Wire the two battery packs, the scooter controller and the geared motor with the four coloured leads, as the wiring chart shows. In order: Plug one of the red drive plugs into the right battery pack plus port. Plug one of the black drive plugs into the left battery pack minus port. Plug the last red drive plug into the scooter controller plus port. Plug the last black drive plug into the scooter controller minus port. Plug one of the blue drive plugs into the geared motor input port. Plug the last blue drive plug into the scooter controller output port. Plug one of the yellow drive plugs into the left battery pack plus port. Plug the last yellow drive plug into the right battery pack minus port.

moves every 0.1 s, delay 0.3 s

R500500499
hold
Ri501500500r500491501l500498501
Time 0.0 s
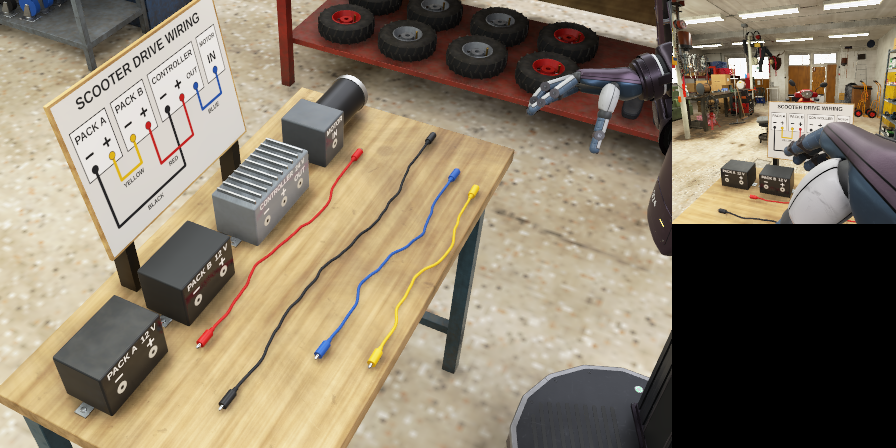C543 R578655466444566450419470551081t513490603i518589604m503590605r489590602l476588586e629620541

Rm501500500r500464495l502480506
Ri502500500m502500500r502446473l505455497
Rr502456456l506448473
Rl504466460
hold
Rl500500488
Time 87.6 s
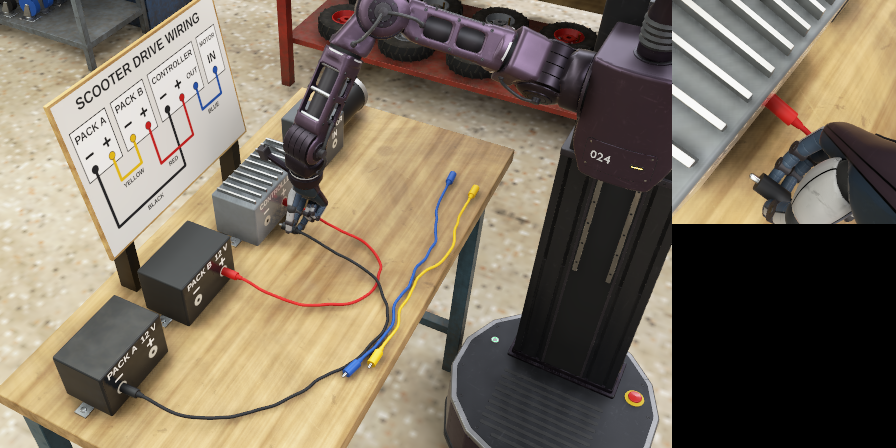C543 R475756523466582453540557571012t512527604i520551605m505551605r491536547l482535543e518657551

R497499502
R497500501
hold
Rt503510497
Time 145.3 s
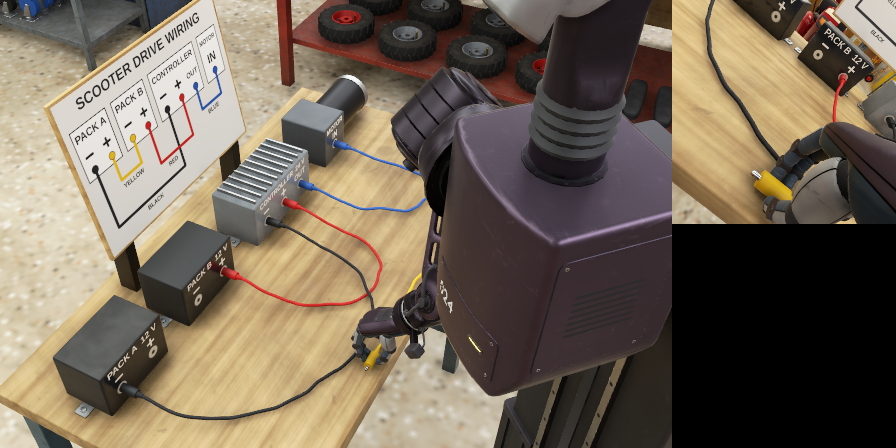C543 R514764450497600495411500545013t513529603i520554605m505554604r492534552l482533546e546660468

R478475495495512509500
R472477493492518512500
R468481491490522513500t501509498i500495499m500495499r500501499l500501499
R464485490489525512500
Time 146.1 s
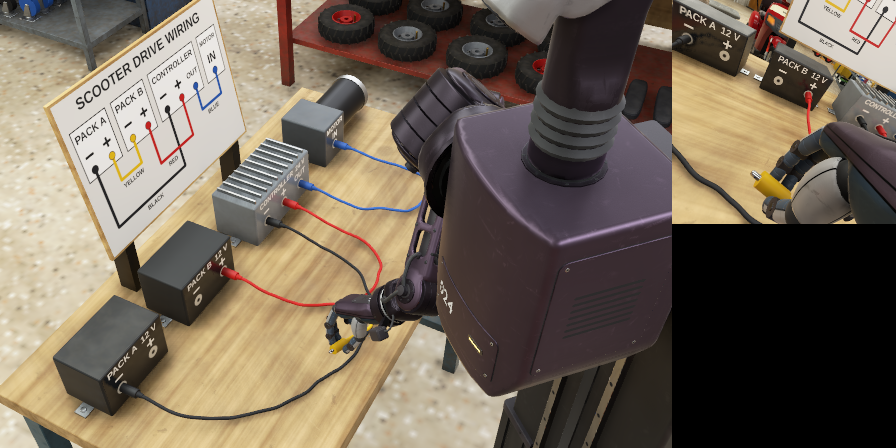C543 R501750447478597487427493568012t513529604i520553605m505553605r492535548l482535543e546657471

R457498490486526499500
R457499491485525497500
R457501491485524495500
R457503492484524493500
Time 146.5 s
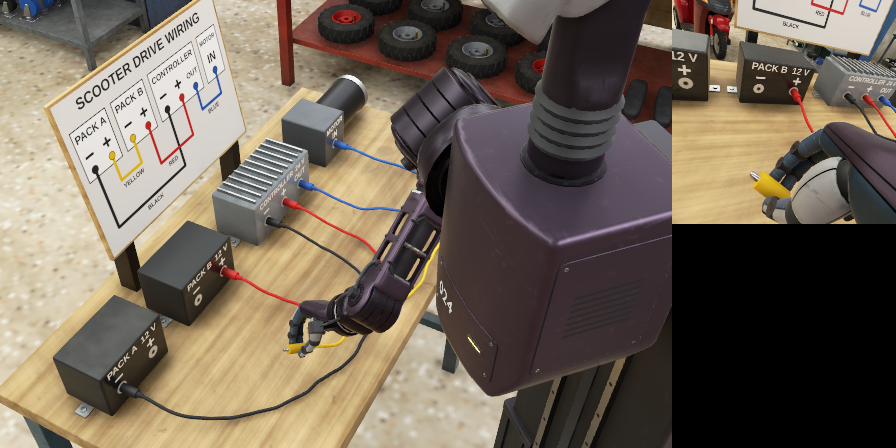C543 R482747442464591481461504592012t513529604i519553606m506553605r491536547l482535543e544665465

R459506492483523492500t501510497m499495498e464516484
R460508494482522491500e461513485
R463510495481521490500i500495498e459508487
R467512497480519489500m500495498e459505488
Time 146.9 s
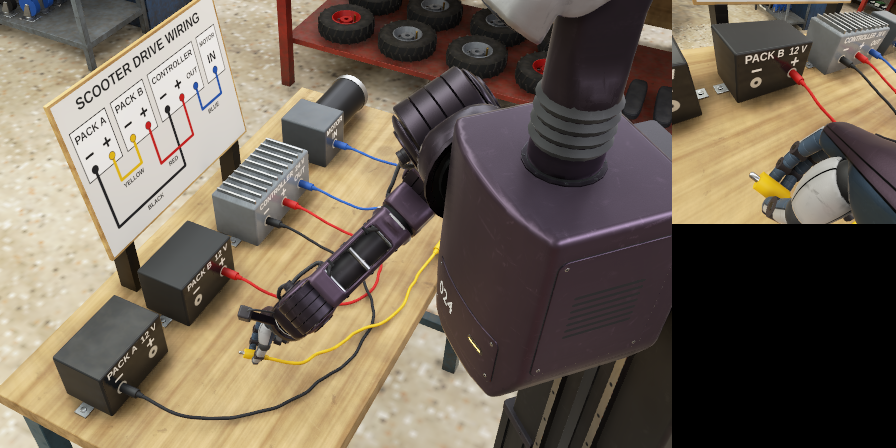C543 R467747439462589475491523597012t513529604i519553606m506553605r491536547l482535543e534673458

R472512500481516489500
R479512501485511492500t501511496
R486511501490507495500
R494507501
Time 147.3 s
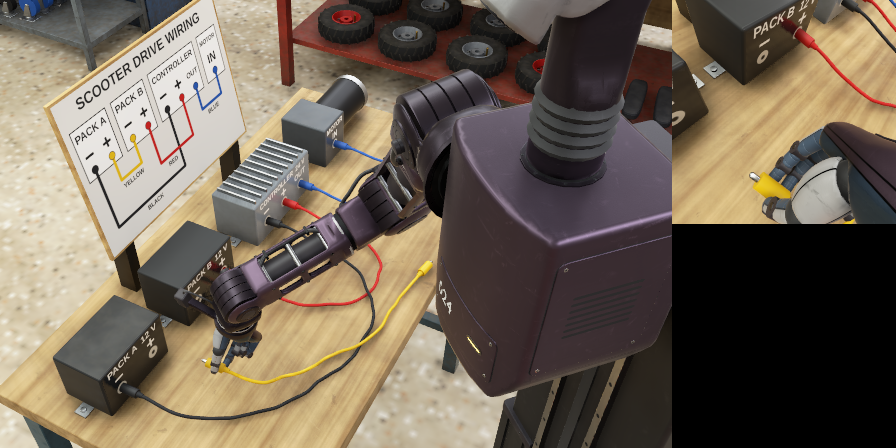C543 R449752436465586462528548583012t513528604i520552605m505553605r491536547l482535543e518677452

R498503500499501499500
hold
hold
hold
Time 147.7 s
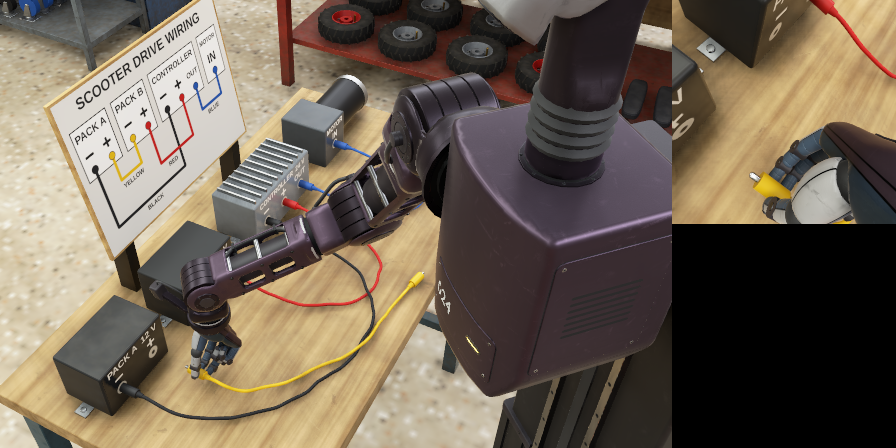C543 R443756437467582453541557571012t513529604i520552605m505553605r491536547l482535543e509678448

hold
hold
R501500500
hold
R501500500
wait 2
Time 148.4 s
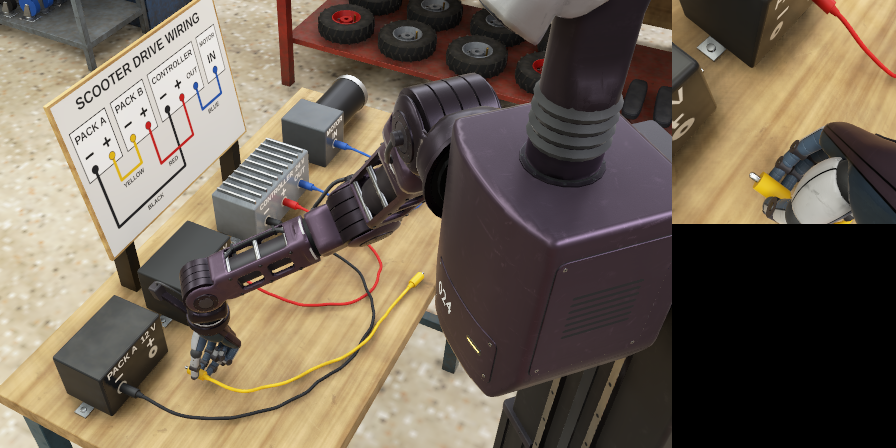C543 R443756437467582453541557571012t513529604i520552605m505553605r491536547l482535543e509678447

hold
R489499504500499499500
R478499510t502511496i499494498m500494497
R471498513500498499500
R472499512
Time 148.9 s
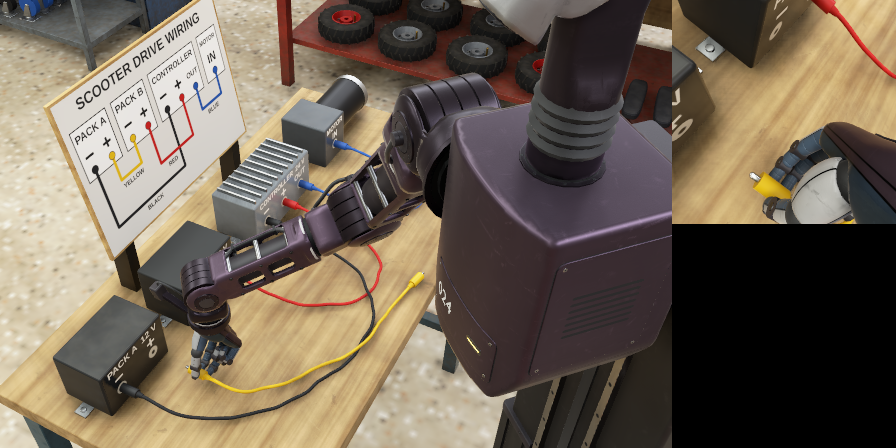C543 R443756437467582453541557571012t513529604i520552605m505553605r491536547l482535543e509678448

R478499509
R487499506
R493499503
R495499502
